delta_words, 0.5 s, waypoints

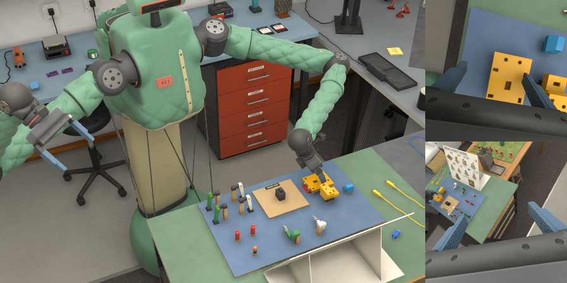R -400 846 971, 68 67 -29, -44 6 -90, 110. L 346 1334 1377, 39 91 16, 37 0 -93, 100. Base. Camera 1395, -3 65 76, 100 4 0

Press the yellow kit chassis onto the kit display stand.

R right 0 tipaway 0 L up 27 near 8 tipaway 0 B500500500
